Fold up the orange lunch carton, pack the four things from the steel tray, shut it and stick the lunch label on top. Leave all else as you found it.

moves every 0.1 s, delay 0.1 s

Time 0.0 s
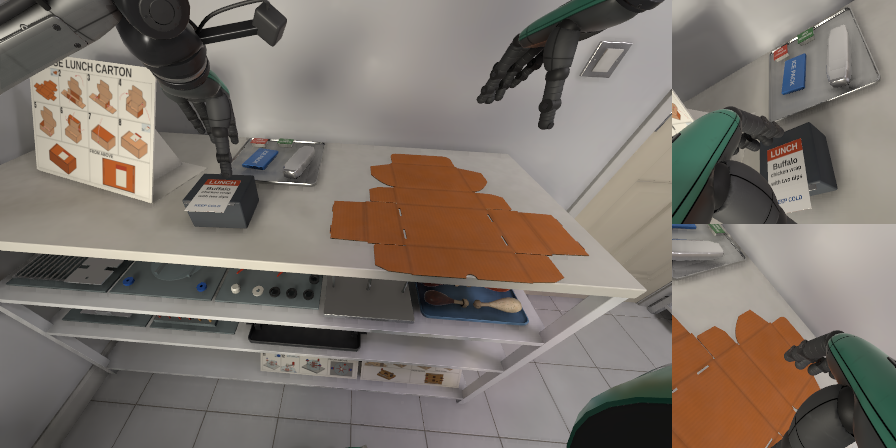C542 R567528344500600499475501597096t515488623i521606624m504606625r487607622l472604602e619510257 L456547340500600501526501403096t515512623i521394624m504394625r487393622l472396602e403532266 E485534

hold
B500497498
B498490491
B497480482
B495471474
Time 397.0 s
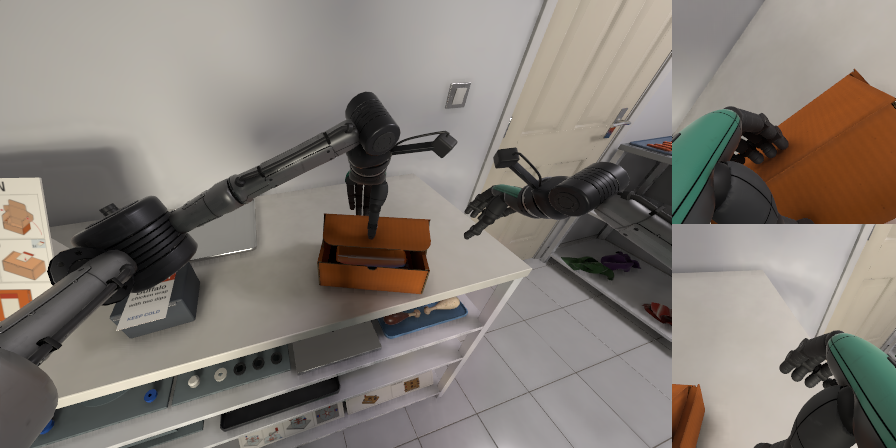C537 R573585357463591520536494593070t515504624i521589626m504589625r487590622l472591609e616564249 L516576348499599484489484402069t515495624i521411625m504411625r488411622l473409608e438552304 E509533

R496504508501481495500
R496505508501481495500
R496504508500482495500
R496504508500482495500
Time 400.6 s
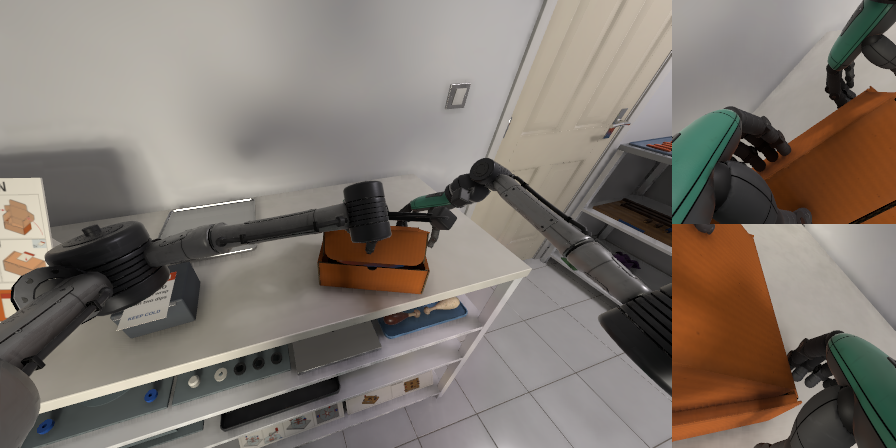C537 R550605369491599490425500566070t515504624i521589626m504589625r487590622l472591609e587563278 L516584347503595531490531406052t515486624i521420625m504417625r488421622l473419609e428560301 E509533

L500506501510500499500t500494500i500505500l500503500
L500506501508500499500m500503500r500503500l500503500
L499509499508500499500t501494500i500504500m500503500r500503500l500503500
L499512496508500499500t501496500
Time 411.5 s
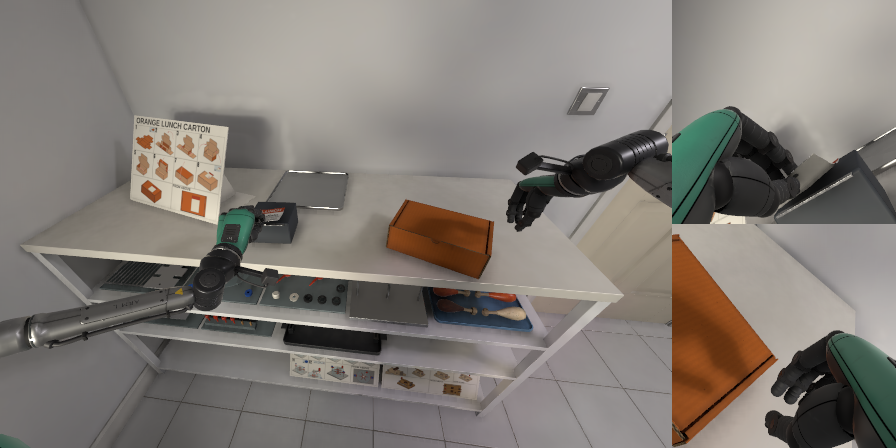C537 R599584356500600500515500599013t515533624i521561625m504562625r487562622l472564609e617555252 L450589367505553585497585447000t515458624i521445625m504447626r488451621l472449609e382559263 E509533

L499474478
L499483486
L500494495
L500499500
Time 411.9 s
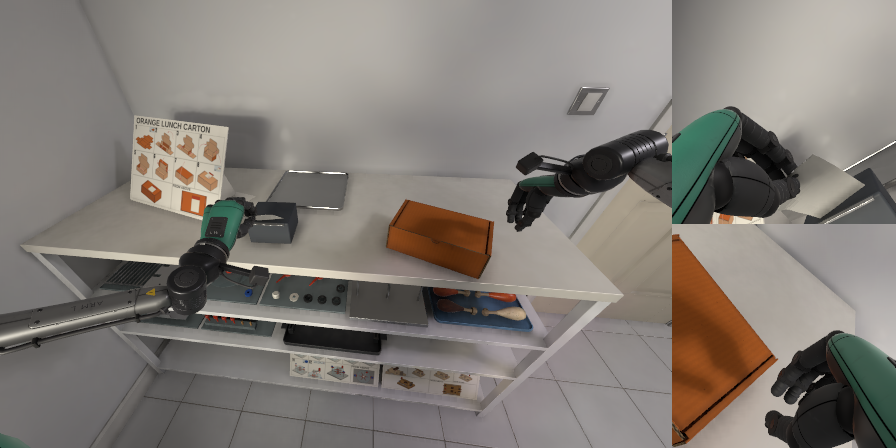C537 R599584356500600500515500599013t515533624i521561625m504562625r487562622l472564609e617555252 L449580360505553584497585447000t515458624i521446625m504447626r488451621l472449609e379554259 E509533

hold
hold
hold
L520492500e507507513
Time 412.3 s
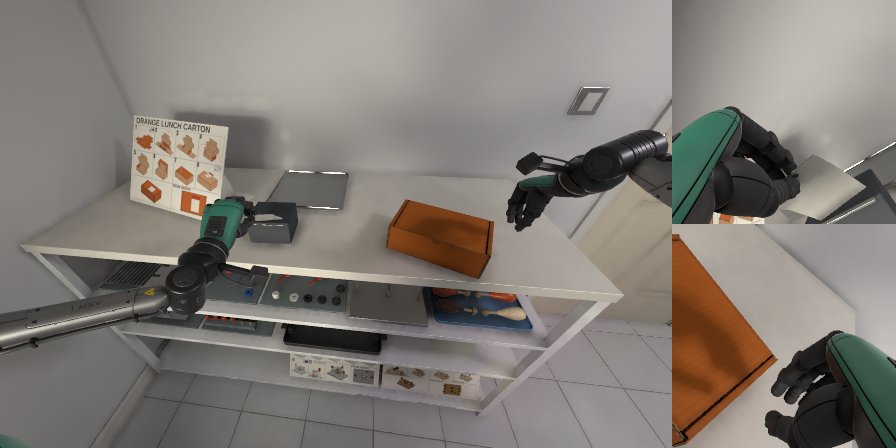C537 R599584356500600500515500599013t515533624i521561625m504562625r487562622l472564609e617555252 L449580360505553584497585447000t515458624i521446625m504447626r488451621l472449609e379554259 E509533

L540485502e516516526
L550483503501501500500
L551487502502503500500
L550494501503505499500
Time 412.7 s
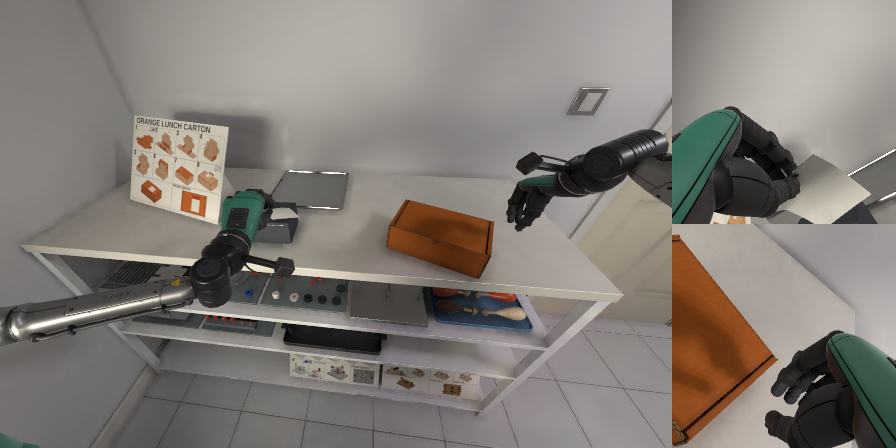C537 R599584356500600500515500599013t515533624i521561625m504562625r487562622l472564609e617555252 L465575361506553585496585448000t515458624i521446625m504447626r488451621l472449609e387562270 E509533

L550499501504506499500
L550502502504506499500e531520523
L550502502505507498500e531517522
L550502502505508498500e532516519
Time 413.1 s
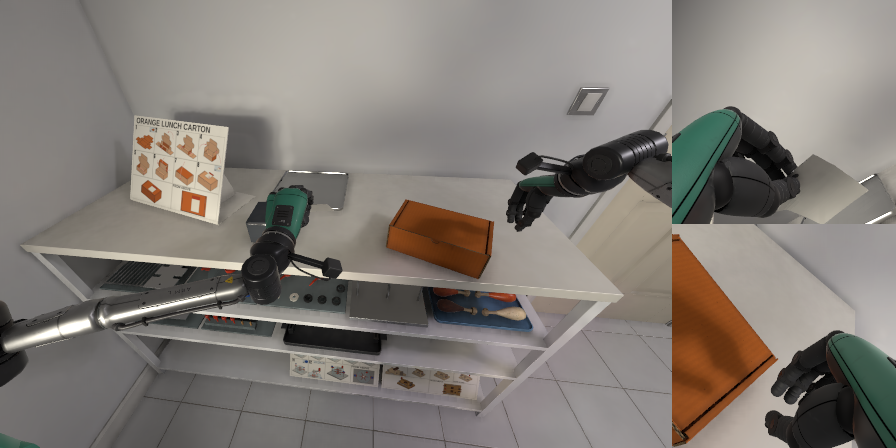C537 R599584356500600500515500599013t515533624i521561625m504562625r487562622l472564609e617555252 L487574362513548587494588453000t515458624i521446625m504447626r488451621l472449609e400571281 E509533

L550503502504507498500e533516517
L550502501505507499500e535513515
L550503501505507499500e535511514
L549503502505507498500e536509513
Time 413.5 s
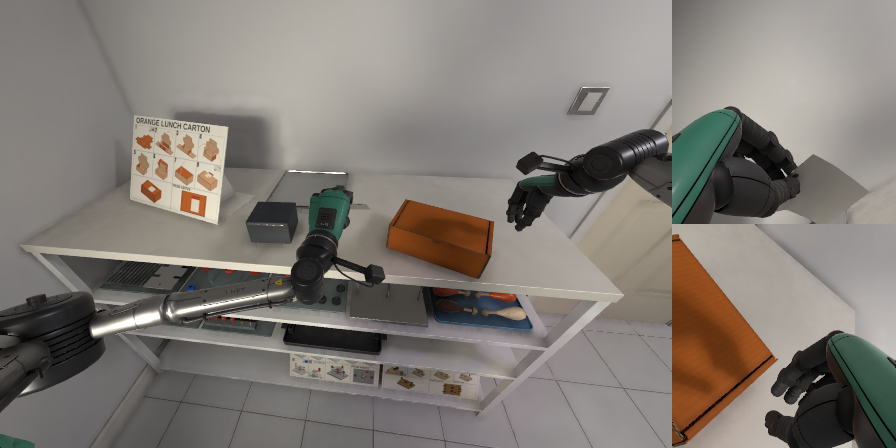C537 R599584356500600500515500599013t515533624i521561625m504562625r487562622l472564609e617555252 L509575363523541588491591460000t515458624i521446625m504447626r488451621l472449609e415577288 E509533

L550503502504508498500e537508511
L550503502504508499500e537506509
L549503501505507499500e539504508
L549503502505507498500e540502507
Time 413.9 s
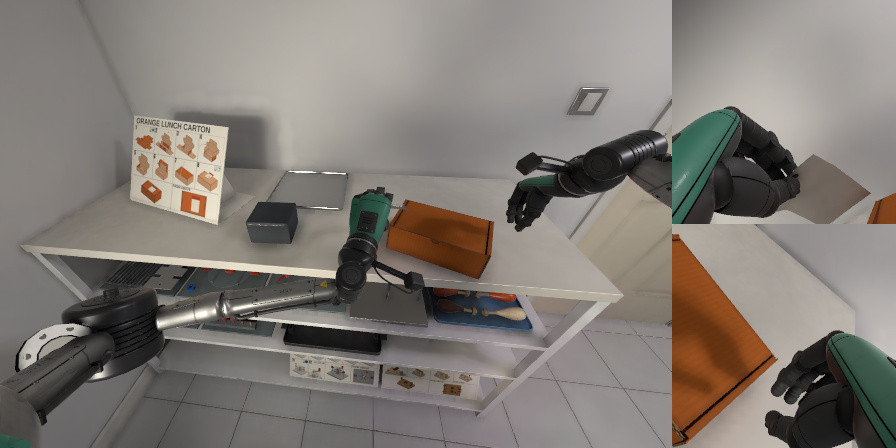C537 R599584356500600500515500599013t515533624i521561625m504562625r487562622l472564609e617555252 L531577365534535587488594467000t515458624i521446625m504447626r488451621l472449609e432580292 E509533

L549503502504507498500e541501506
L549506502504507499500e542499504
L546510502504507499500e542498501
L534522502503505499500
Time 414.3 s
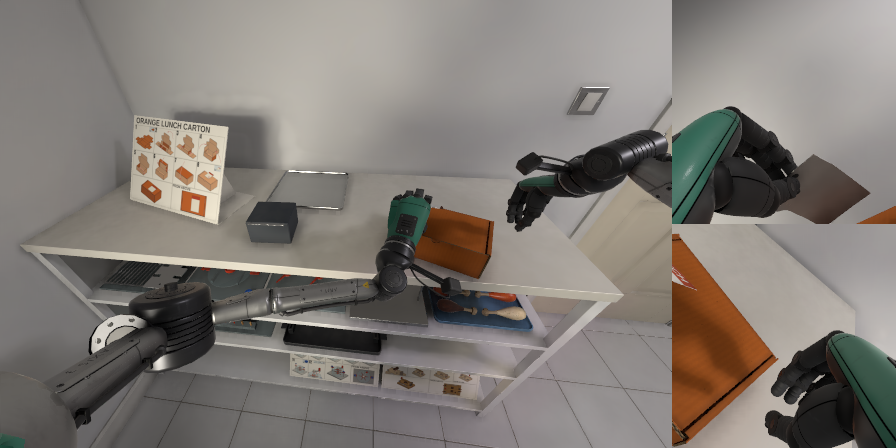C537 R599584356500600500515500599013t515533624i521561625m504562625r487562622l472564609e617555252 L553579366543528586487596474000t515458624i521446625m504447626r488451621l472449609e450579294 E509533

L519534501502503499500
L508535500
L501526500
L499514500
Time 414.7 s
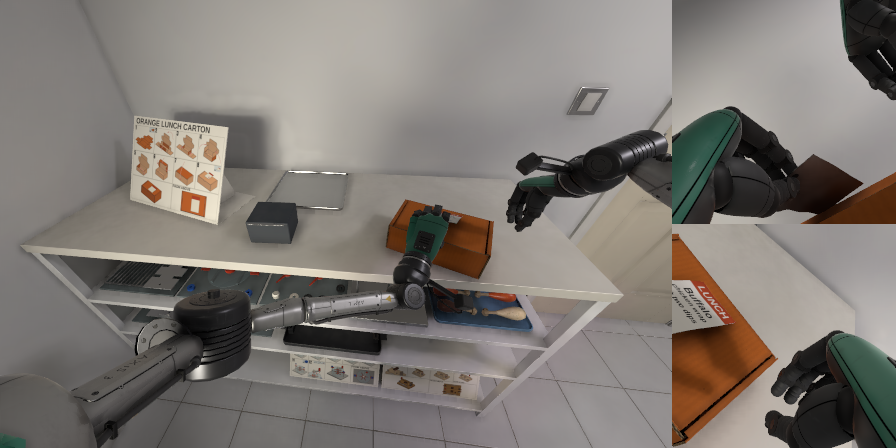C537 R599584356500600500515500599013t515533624i521561625m504562625r487562622l472564609e617555252 L561591366547526585487597478000t515458624i521446625m504447626r488451621l472449609e459582291 E509533

hold
L500500500
Lt499495498m500502499
R497500502
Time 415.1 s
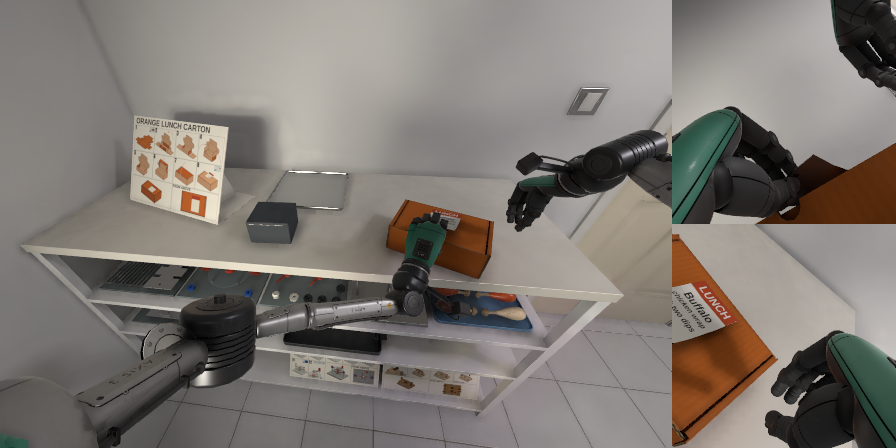C537 R599584356500600500515500599013t515533624i521561625m504562625r487562622l472564609e617555252 L561594366547526585487597477000t515458624i521446625m504447626r488451621l472449609e459582290 E509533

R484502515500503502500
R469503529500507504500
R460504536500508504500
R459505537500508504500
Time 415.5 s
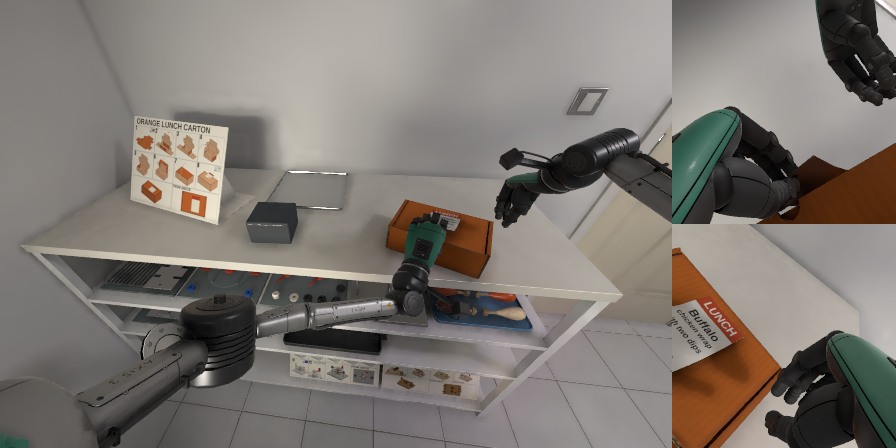C537 R590585364496600500522501598013t515533624i521561625m504562625r487562622l472564609e609557263 L561594366547526585487597477000t515458624i521446625m504447626r488451621l472449609e459582290 E509533

R460505536500509504500
R462505534500509504500
R469513526500506503500
R479521518500504502500
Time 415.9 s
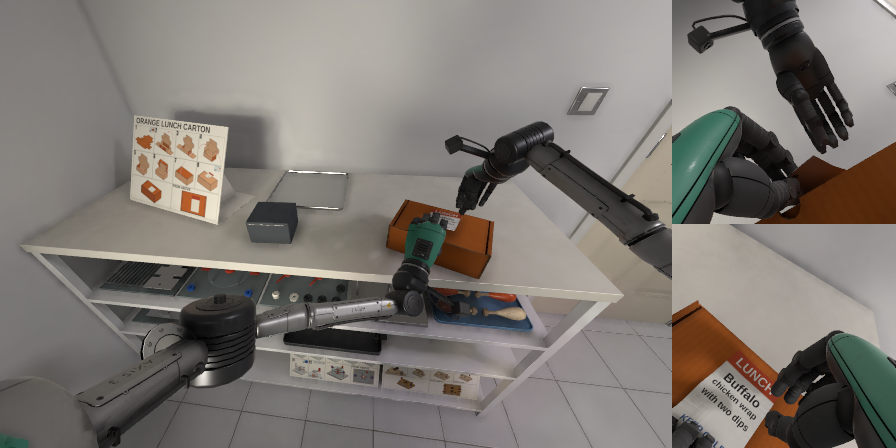C537 R575587377490600500532503595013t515533624i521561625m504562625r487562622l472564609e597557274 L561594366546526585487597477000t515458624i521446625m504447626r488451621l472449609e459582290 E509533

R490524510
R497522503501501500500
R501514499 L500496499
L500493499t500495498i500503499m500501499
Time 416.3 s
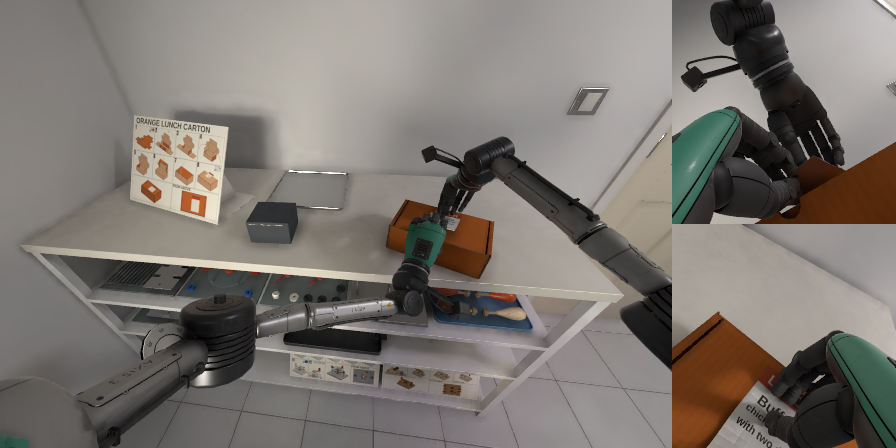C537 R570596382489599501535503594013t515533624i521561625m504561624r487562622l472564609e590560278 L561594366546526585487597477000t515459624i521447625m504447626r488450622l472449609e459582290 E509533

Rm500501501 L500494500t500497499i500499500m500501500
Lt500499499i500498500m500499500r500501499l500499500
Rt499499501m500501502 L500498499t500499499i500497500r500500499l500498500
Rm500502502 Lt500500499i500496501m500498500r500498500l500497500
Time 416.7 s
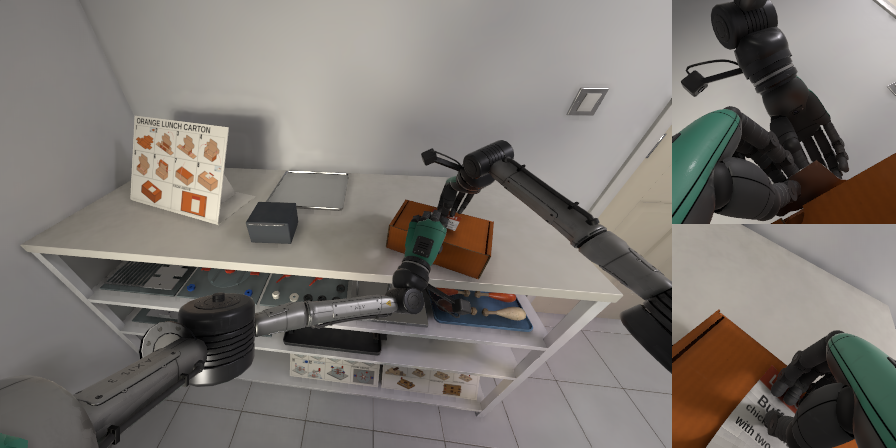C537 R570596382489599501535503594013t515533624i521561625m504560624r487562622l472564609e591560278 L561592366546526585487597477000t515462625i521447624m504447626r488450621l472449609e459582291 E509533

Lt500500499i500496501m500497500r500497500l500497500
Rt499499500m500503502 Lt500503500i500494501m500493500r500492500l500495500
Lt500507499i500492500m500491499r500493499l500490500
Rm500504502 Lt501507499i500495500m500493500r500491500l500493500
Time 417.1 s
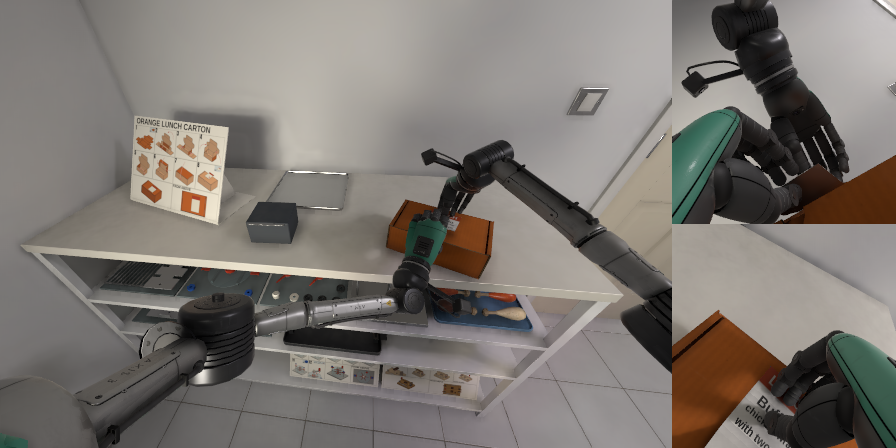C537 R570596382489599501535503594013t515532625i521561625m504560624r487562622l472564609e591560278 L561592366547526585487597477010t514466625i521441625m504442626r488445621l472444609e459582291 E509533

Lt501506499i500497500r500493501l500493500
Lr500495501l500495500
Rm500505503 Lt501502500
L500500499t501501500
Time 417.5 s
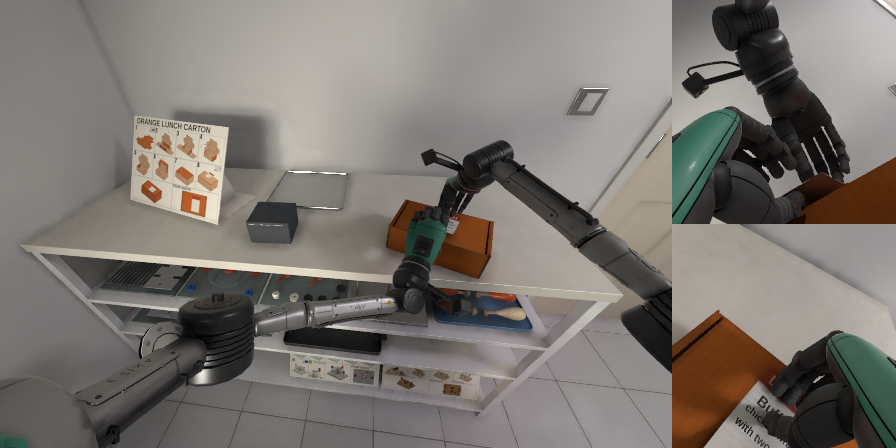C537 R570596382489599501535503594013t515532624i521561625m504560624r487562622l472564609e591560278 L561592366546526585487597477020t515472624i521436625m504436625r488437621l473435609e459582291 E509533

Rm500506503 L497499495
Rt499499500 L492498490t501500501
L478494484t500498500
R500505500m499508504 L465489483498501501500t499501500i500495500m500495500r500495500l500495500e453500504
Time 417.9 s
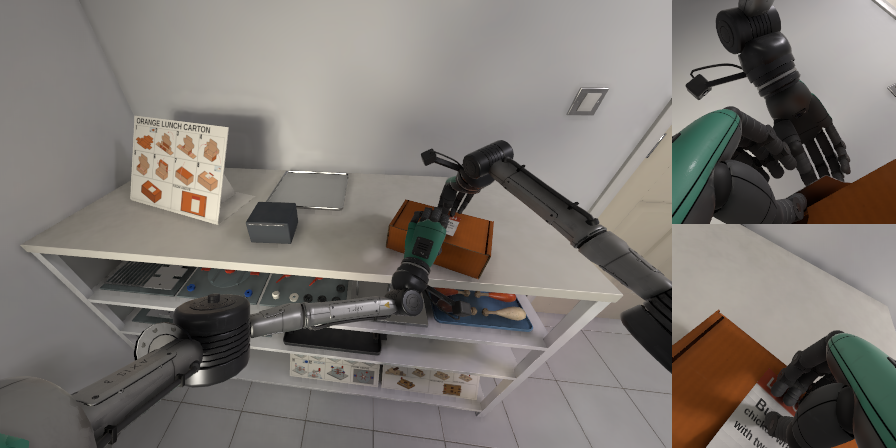C537 R570596382489599501535503594013t515532624i521561625m504559624r487562622l472564609e590560277 L558591363547526585487597477023t516474625i521436625m504436626r488436622l473434609e452584291 E509533

L460488499493504504500t499508499i500490500m500490500r500490500l500490500
Rt501501500m499509504 L463488517489507508500t499515499i500485500m500486500r500486500l500487500
R501505500m500509504 L468490528487508510500t499516499i500489500m500489500r500489500l500489500
Rm500509504 L471491530486508510500t499512499e465470511
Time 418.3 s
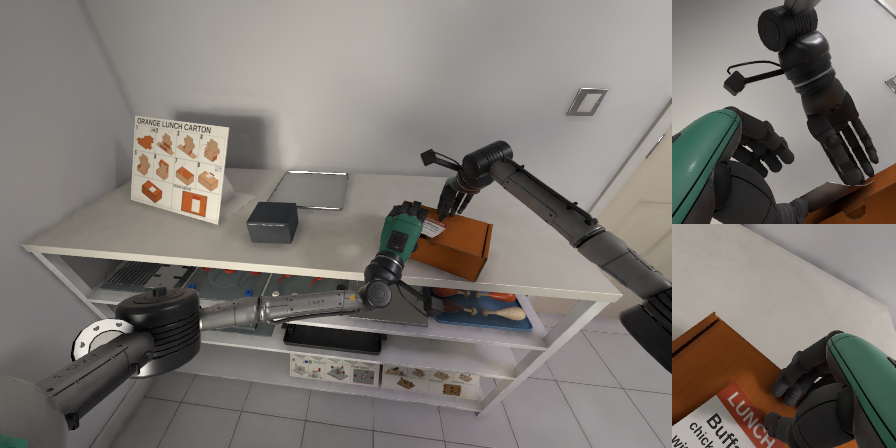C537 R570596382489599501535503594013t515532624i521561625m504560625r487562622l472564609e591560278 L543587365549539578478592468045t515484624i521424625m504425626r488424622l473422610e432577294 E509533

Rm500510504e502498500 L472492530486508510500e470464511
L473491530486508510500e476460511
L476492532486508510500t500499500e485454512
Rm500511504 L480493534486507511500t500498501
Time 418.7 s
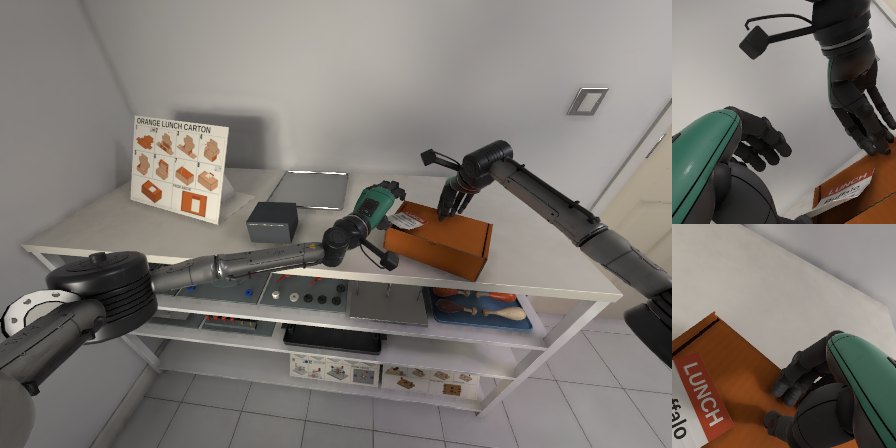C537 R570596382489599501535503594013t515532624i521561625m504559625r487562622l472564609e591559278 L531584377550561562461580454057t514493623i521421625m504421626r488421622l473418610e422561299 E509533

L483494536486506512500t501496501
Rm500512504 L487495536487506513500t501496501
L487495537487506513500t501496501
L486494538487505513500t500496500
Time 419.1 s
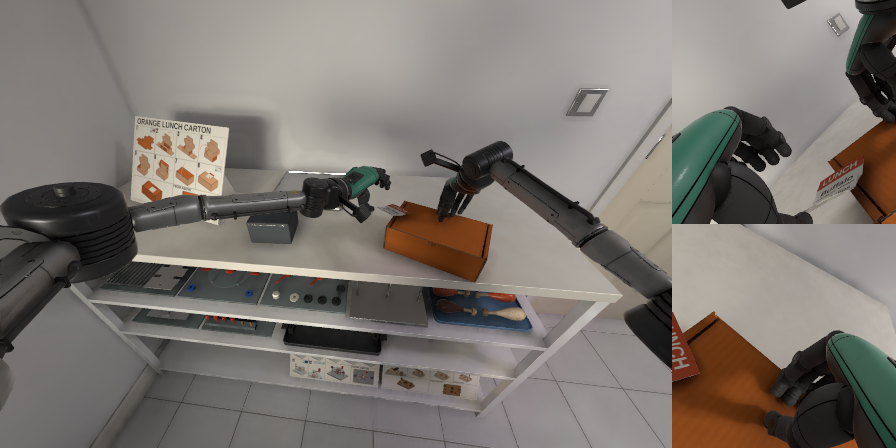C537 R570596382489599501535503593013t515532624i521561625m504560625r487562622l472564609e591559278 L524583390543579543443561445053t515489624i521421625m504421626r488421622l473418610e430535305 E509533

Rm499513504 L487492535489503512500t500497500
Rm499513505 L490491528492503510500
L495496516495502506500t500499500
L499500506t500499500
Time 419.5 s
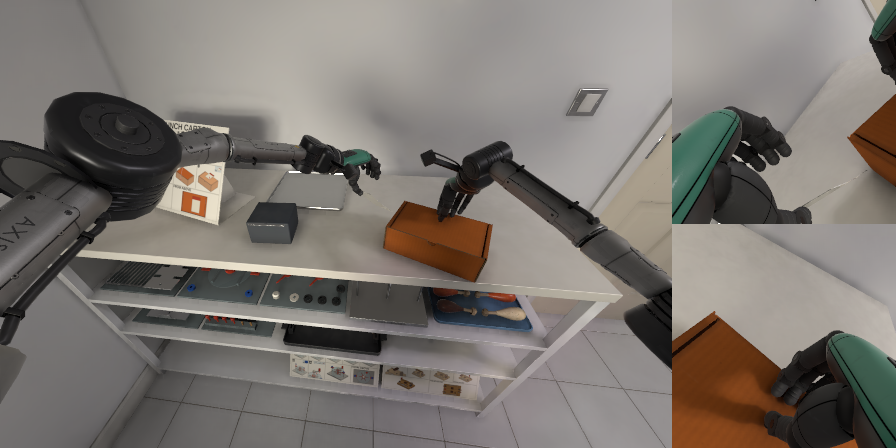C537 R570596382489599501535503594013t515532624i521561625m504560625r487562622l472564609e591559278 L519580402533590528432543441050t515486624i521421625m504421626r488421622l473418610e449526305 E509533

hold
Rm500513505
hold
hold
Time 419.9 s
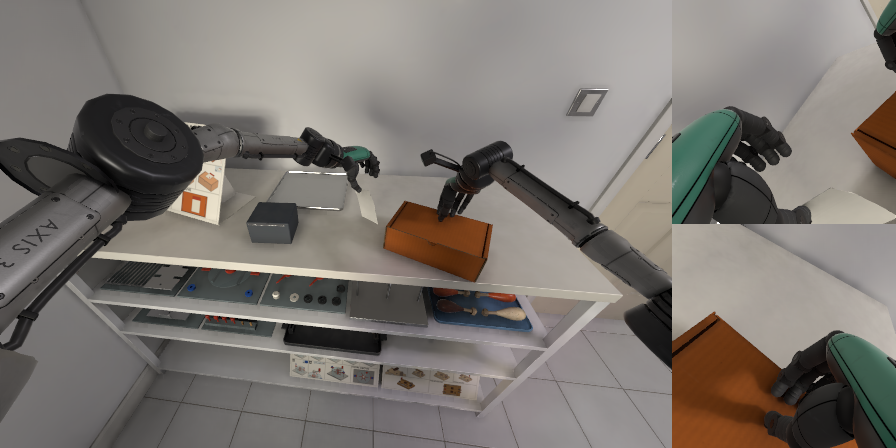C537 R570596382489599501535503593013t515532624i521561625m504561625r487562622l472564609e591559278 L519580403532591527431542441049t515485624i521421625m504421626r488421622l473418610e450526305 E509533

L500502502t499500500
L501502503
Rm499513505
Lt500501500
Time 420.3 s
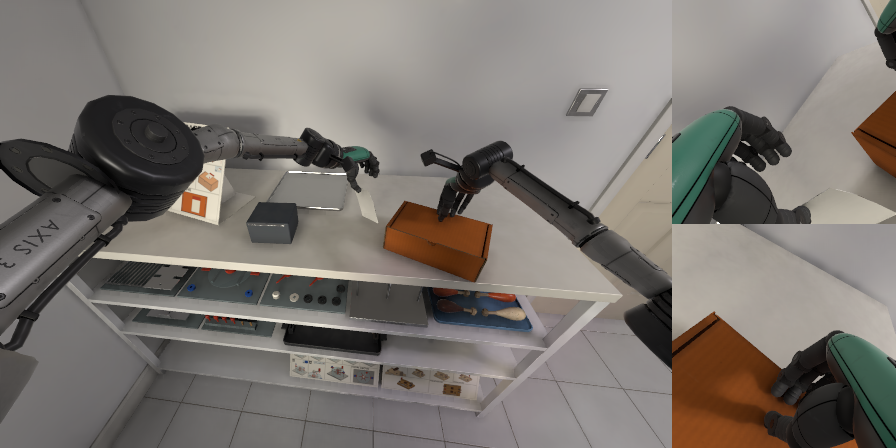C537 R570596382489599501535503593013t515532624i521561625m504561625r487562622l472564609e591559278 L519580403532591528432542441049t515485624i521421625m504421626r488421622l473418610e450526305 E509533

hold
Rm500514505
hold
hold
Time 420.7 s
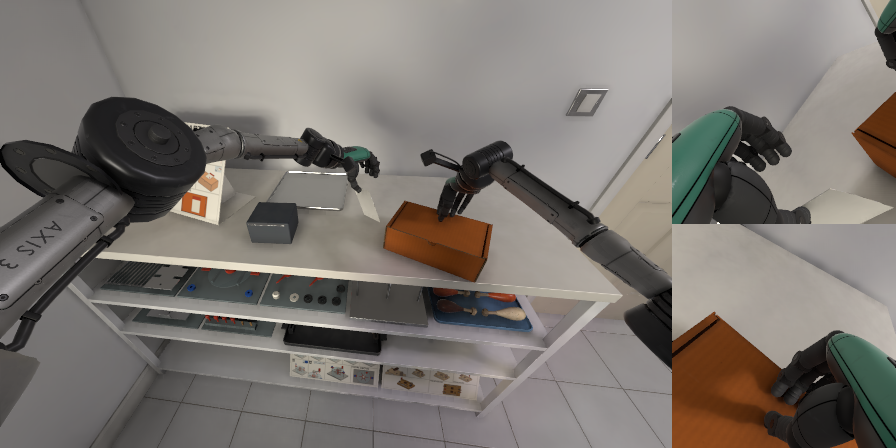C537 R570596382489599501535503593014t515532624i521561625m504561625r487562622l472564609e591559278 L519580403532591528432542441050t515486624i521421625m504421626r488421622l473418610e450526305 E509533

hold
hold
hold
hold
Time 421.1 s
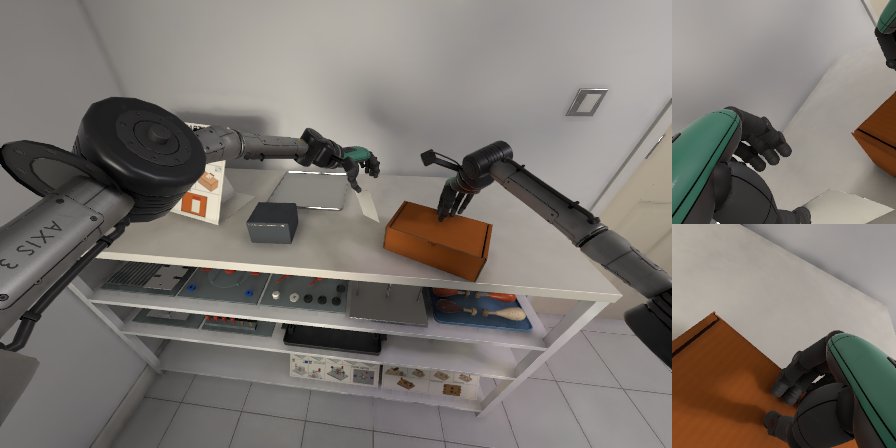C537 R570596382489599501535503593014t515532624i521561625m504561625r487562622l472564609e591559278 L519580403532591528432542441050t515486624i521421625m504421626r488421622l473418610e450527305 E509533

R504488498 L498500498505497496500i500504500m500504500r500504500l500502500
R509472492499499499500 L496498494510494491500i500509500m500510500r500509500l500508500
R519471482500496498500m500500499 L495494490512494489500i500512500m500512500r500512500l500510500
R527482471500494497500m500490496 L496492489513494489500t500498500i500499500m500499500r500505500l500506500
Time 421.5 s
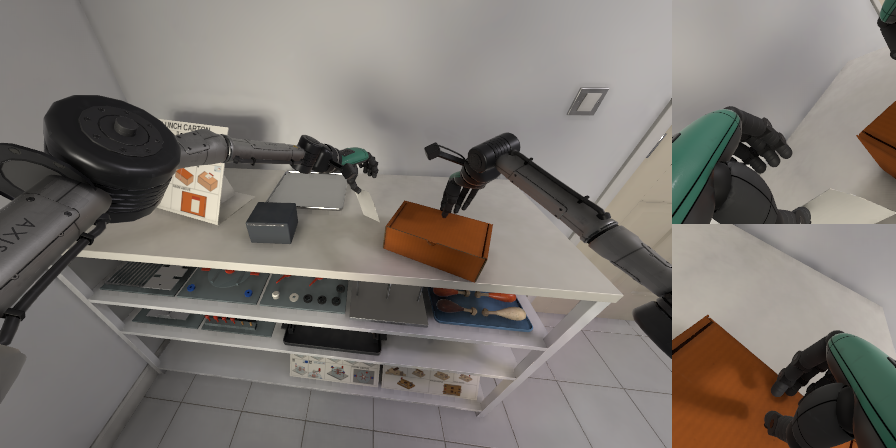C537 R571591380490599500535503594020t515532624i521561625m504574630r487562622l472564609e593557276 L518580402536586535437550441046t515486624i521425625m504425626r488424622l473421610e441527305 E509533

R533491465500494496500m500489496 L497491489514494489500t501493499i500498499m500496499
R534494465500493496500m500492497 L497491490514493488500t501492499m500496499e470566489
R533495467500493496500 L496492492513493488500t501492499i500503499m500502499l500501500e482567485
R530496469499494497500 L497493492513493488500t500495500i500503500r500502500l500502500e494568481
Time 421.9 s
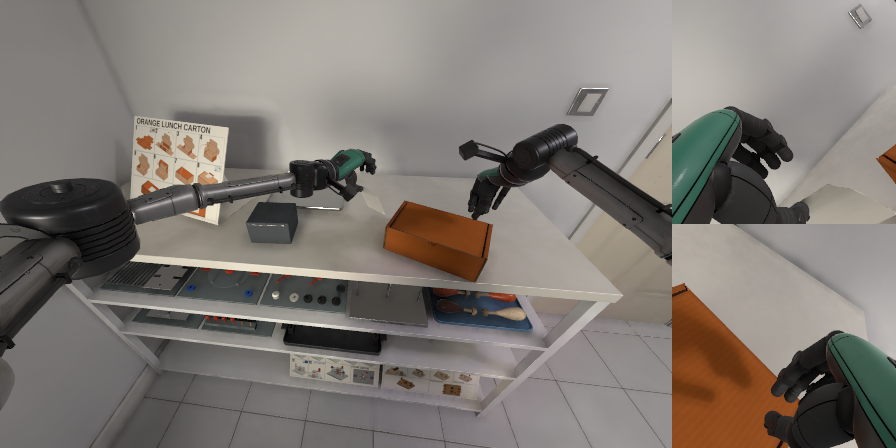C537 R586585366496600501525500597014t515532624i521561625m504562625r487562622l472564609e610557262 L517575398545569557454573449038t516479624i521427624m504426625r488430622l473427610e422554301 E509533

R524497475499495497500 L498495490513493488500t500496500m500503500r500503500l500503500e505568477
R518497481500496498500 L501495488514493488500t500497500i500502500m500502500r500503500l500503500
R510498489 L507496485514493488500t500497500i500503500m500503500r500503500l500503500
L514498482512492489500t500497500r500503500l500503500
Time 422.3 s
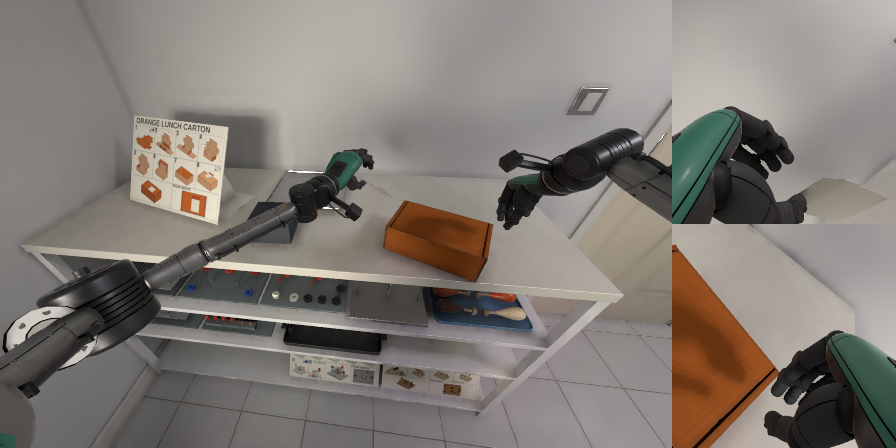C537 R596584356500600501519499598014t515532624i521561625m504561625r487562622l472564609e617556253 L517571394548548573471588461030t516474624i521430624m504429625r488432622l473430610e428581290 E509533

R500501500499500500500 L525502478509493492500i500503500m500502500e545546468
L537505473506494495500t500497499i500503500m500502500r500502500l500503500e538527479
L544505470504496497500m500503500r500502500e531514488
L545504470503497498500t500498500i500502500r500502500l500502500e525506495
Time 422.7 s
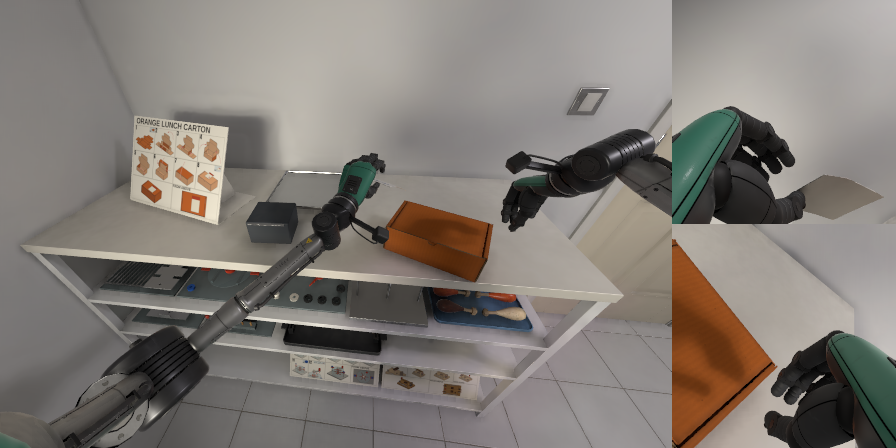C537 R596584356500600500519500598014t515532624i521561625m504561625r487562622l472564609e616556253 L526571386545535582483594469024t516472623i521434625m504432625r488435622l473433610e440593282 E509533

R500499500 L545504470502497499500t500498500m500502500r500502500l500502500e524501498
L544504471502496499500i500502500r500502500e528501496
L542504472502496499500t500498500m500502500r500502500l500502500e532502493
L540504473502497499500i500502500e531501492
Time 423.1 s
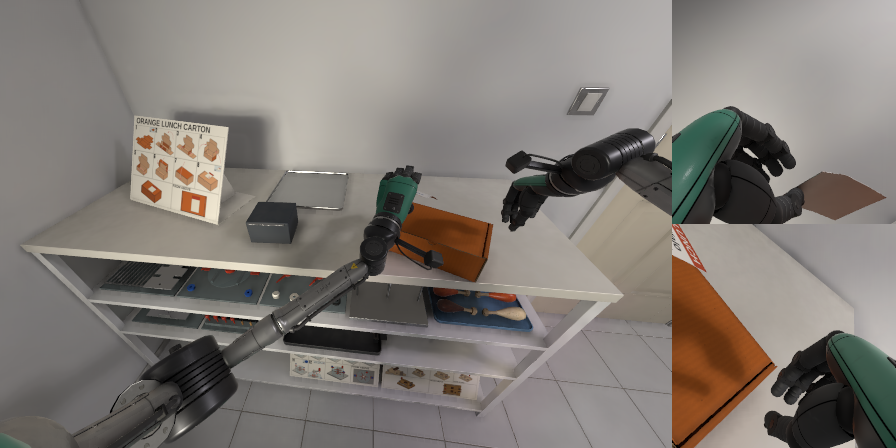C537 R596584356500600500519500598014t515532624i521561625m504561625r487562622l472564609e616556253 L547572372540530586487595472019t516469623i521436625m504435625r488438622l473436610e455595279 E509533

L533503478502498499500t500498500m500502500r500502500l500502500e524497498
L524502484502498499500t499504502i500498501m500499501r500495500l500495500e515493503
L512501492t499505502e508495503
L504500497t499505502e502498501
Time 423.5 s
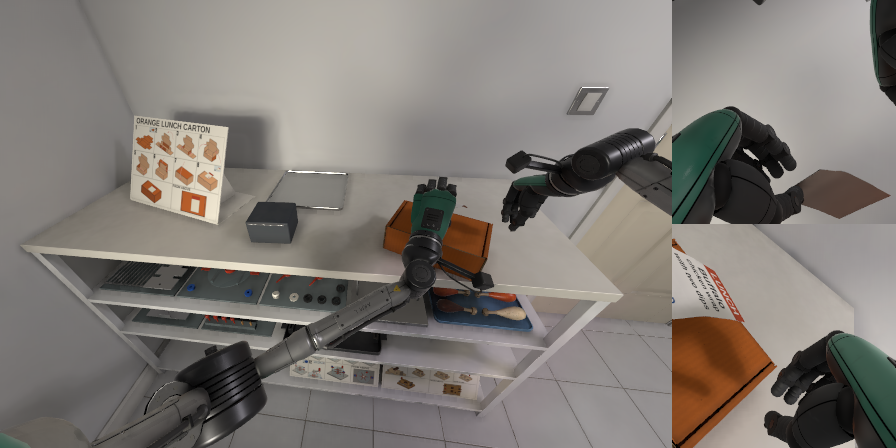C537 R596584356500600500519500598014t515532624i521561625m504561625r487562622l472564609e616556253 L559574365538527588489596475017t516468623i521437625m504436625r488439622l473437610e462594279 E509533

Lt499503500
hold
hold
hold
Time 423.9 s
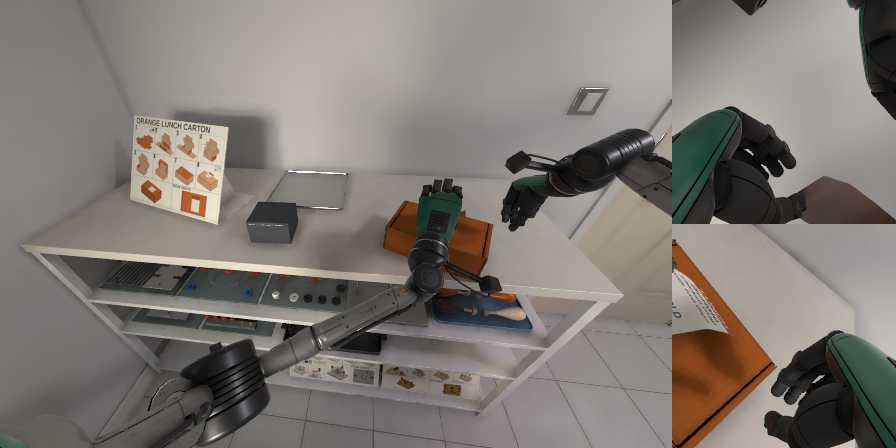C537 R596584356500600500519500598014t515532624i521561625m504561625r487562622l472564609e616556253 L560574364538527589489596475024t515474625i521435625m504435625r488434622l473432610e462593279 E509533

L499499500t500499500
R501500499 L499499499
Lt500498500
hold
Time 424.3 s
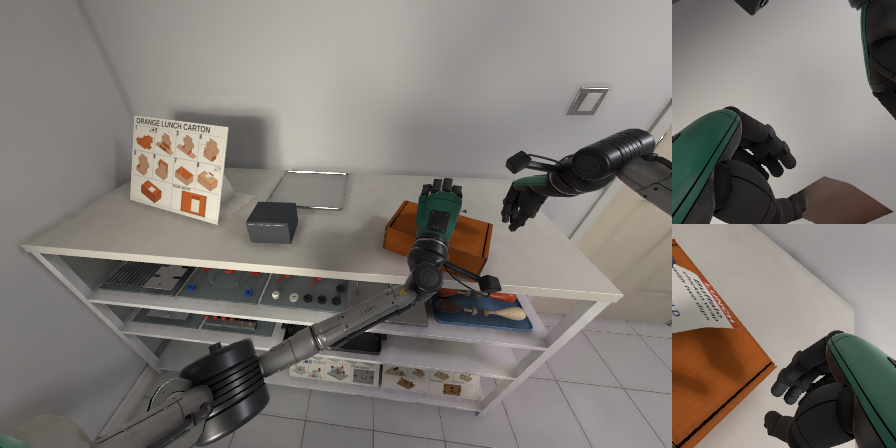C537 R596584356500600500519500598014t515532624i521561625m504561625r487562622l472564609e616556253 L560573364538527588490596475023t515473625i521435625m504435625r488434622l473432610e462594279 E509533

hold
hold
hold
L498514496500495500500e500499501
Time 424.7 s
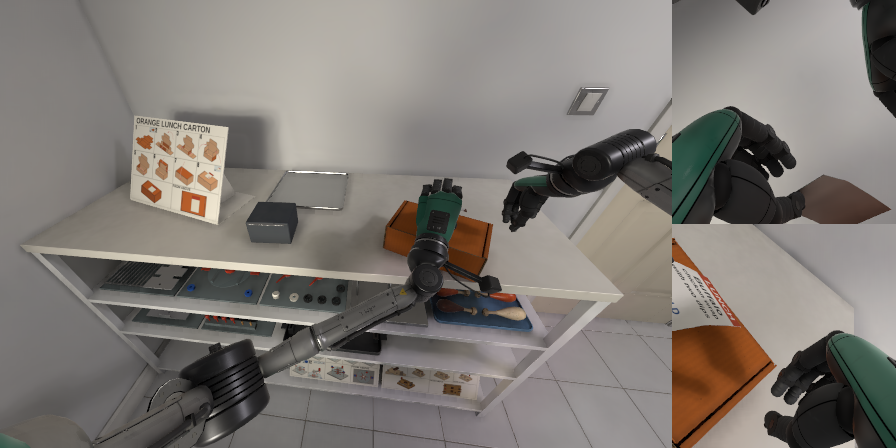C537 R596584356500600500519500598014t515532624i521561625m504561625r487562622l472564609e616556253 L560573364538527588489596475022t515472625i521435625m504435625r488434622l473432610e462594279 E509533

L496528493500492500500t500499499e500498502
L496531495500493501500e500496504
L498526499e500495506
L499522500e500494507
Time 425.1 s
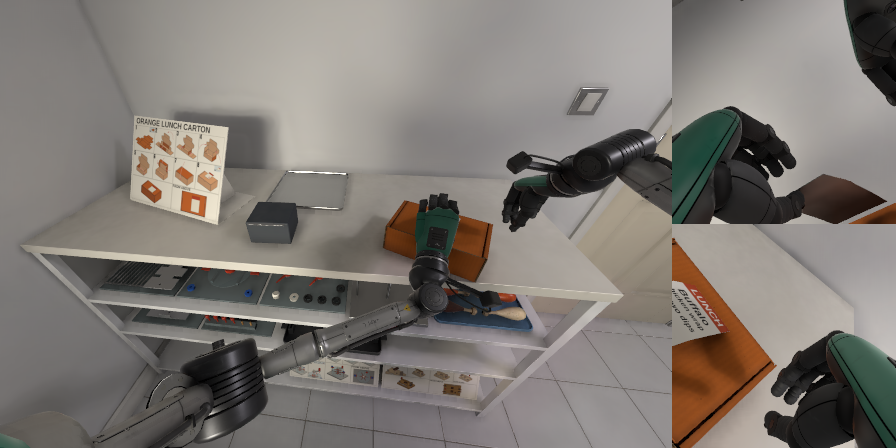C537 R596584356500600500519500598014t515532624i521561625m504561625r487562622l472564609e616556253 L558584362530527591491596474021t515471624i521435625m504435625r488434622l473432610e462592280 E509533

L500518500e500494507
L500511500e500496504
Lt500501501
hold
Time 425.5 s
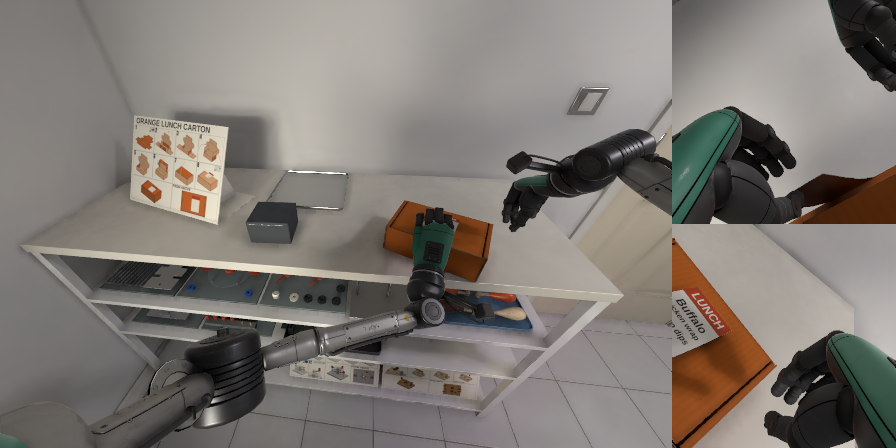C537 R596584356500600500519500598014t515532624i521561625m504561625r487562622l472564609e616556253 L558590362530528591491596474021t515471624i521435625m504435625r488434622l473432610e462590282 E509533

hold
Lt501500500
hold
R494500505
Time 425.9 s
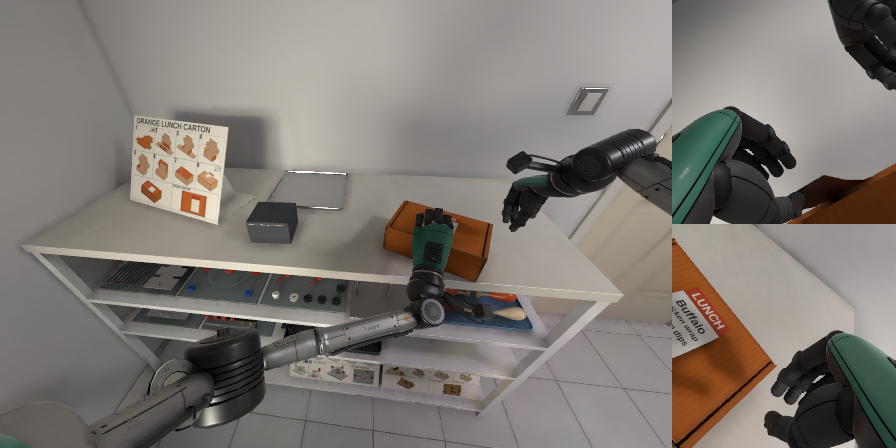C537 R596584356500600500519500598014t515532624i521561625m504561625r487562622l472564609e616556253 L558590362530528591491596474022t515472625i521435625m504435625r488434622l473432610e462590282 E509533

R479502517500501502500
R466504528500501504500
R461505533499501505500e474500534
R461505533499502504500
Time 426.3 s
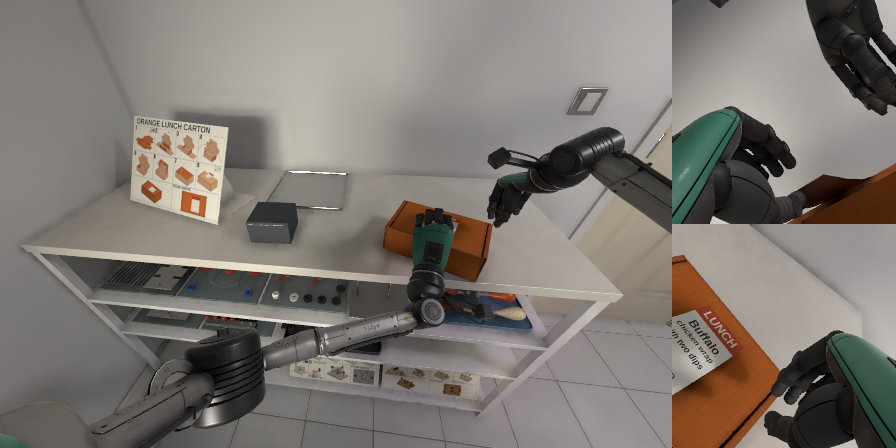C537 R586585364496600499520501598014t515532624i521561625m504561625r487562622l472564609e608557264 L558590362530528591491596474022t516472624i521435625m504435625r488434622l473432610e462591282 E509533

R461504532500502504500 Lt499500500
R465508528501501504500
R475516520501501503500
R486523512
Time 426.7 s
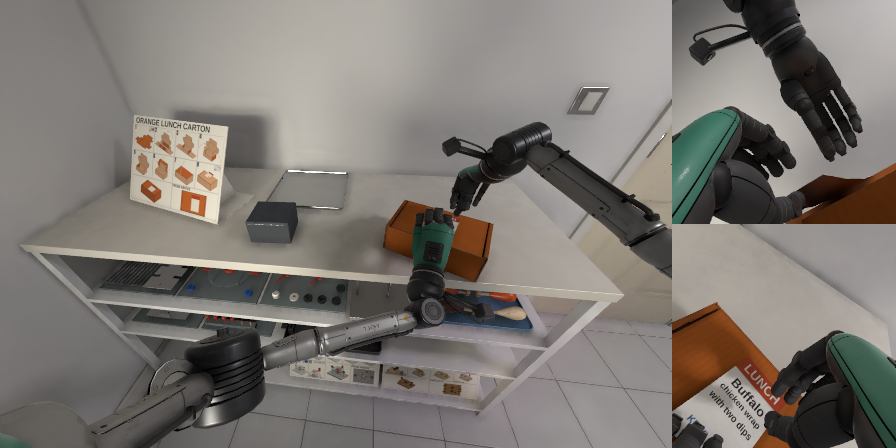C537 R571588376490599499522504598014t515532624i521561625m504561625r487562622l472564609e596558275 L558590362530528591491596474022t515472624i521435625m504435625r488434622l473432610e462590282 E509533

R495524505
R499519501
R501510500
Rm500501501
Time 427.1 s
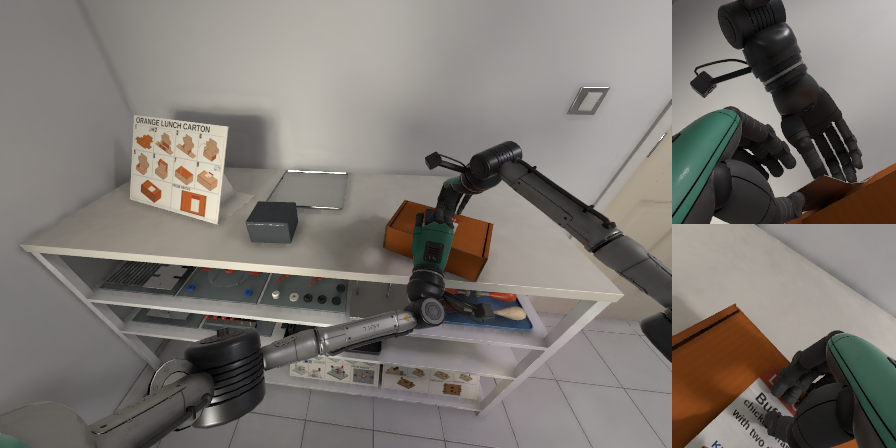C537 R568596379489599500522503597013t515532624i521561625m504560624r487562622l472564609e594560275 L558590362530528591491596474023t515473625i521435625m504435625r488434622l473432610e462590282 E509533

hold
Rt499500500m500502502 Lt500498500
Lt500498499
Lt500497499
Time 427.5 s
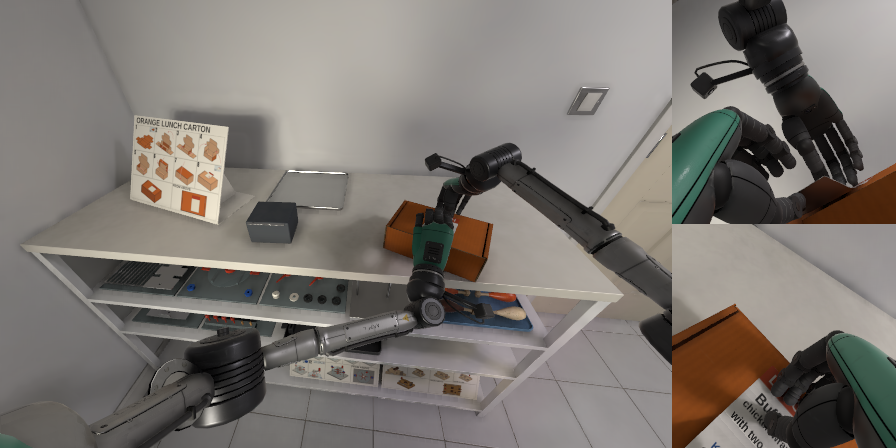C537 R568596379490599500522503597013t515532625i521561625m504560624r487562622l472564609e594560275 L558590362530528591491596474023t515473625i521435625m504435625r488434622l473432610e462590282 E509533

Rm500503503
hold
Rm500504503
hold
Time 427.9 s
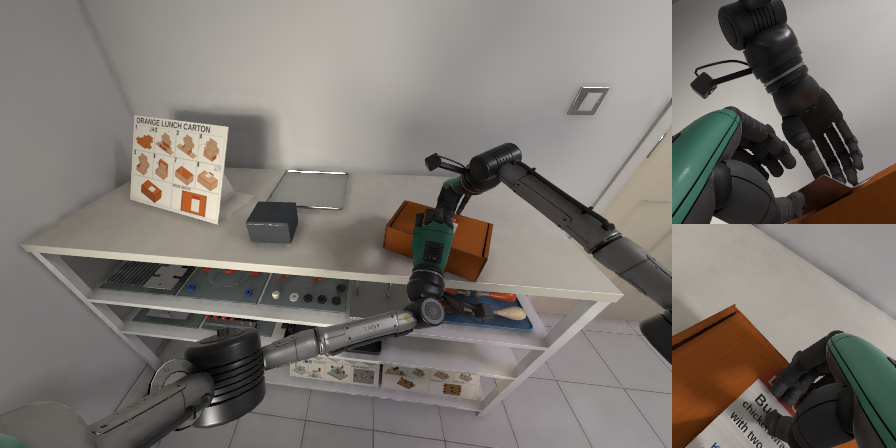C537 R568596379490599500522502597013t515532624i521561625m504559624r487562622l472564609e594560275 L558590362530528591491596474022t515472624i521435625m504435625r488434622l473432610e462590282 E509533

R500503498m500505503
R500497498
R499492497497499501500m500505503 Lt500501500
R496491493492497502500
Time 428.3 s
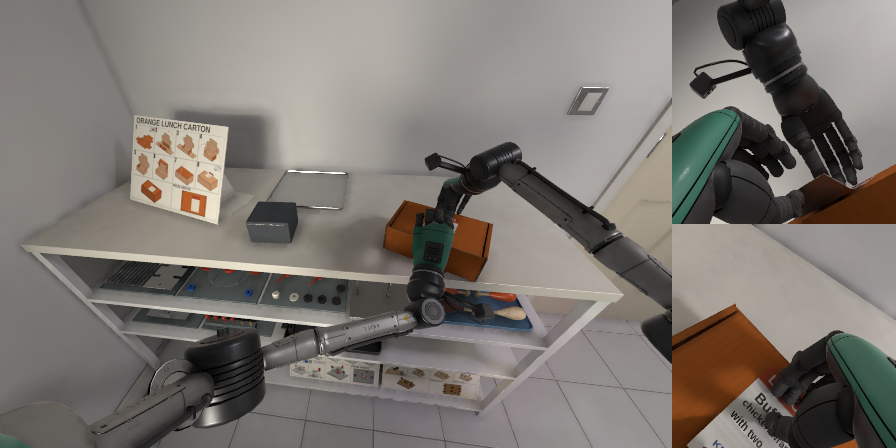C537 R568595379490599500522503597014t515532624i521561625m504561626r487562622l472564609e594560275 L558590362530528591491596474021t515470624i521435625m504435625r488434622l473432610e462591282 E509533

R492493488488495503500m500499499
R490496486487494503500m500497498
R492501488488495502500m500497498
R496509494493497501500
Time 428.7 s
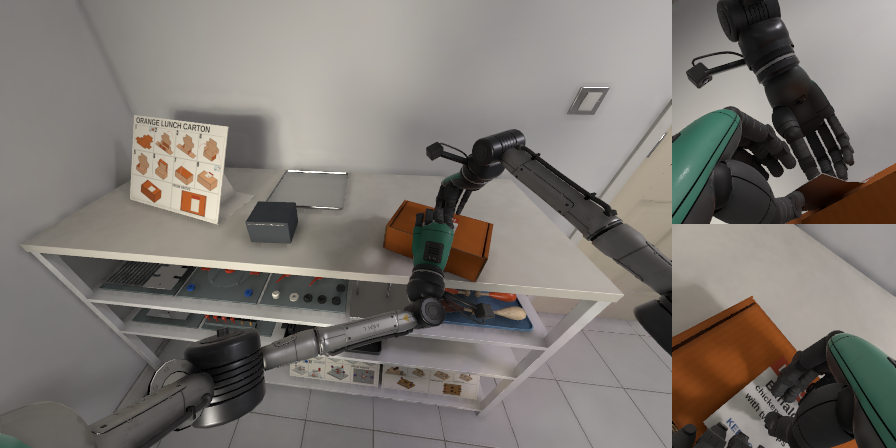C537 R565593373487597482515520597014t515532624i521561625m504562626r487562622l472564609e591557278 L558590362530528591491596474022t515472624i521435625m504435625r488434622l473432610e462590282 E509533

R499513498
hold
hold
Ri501501501
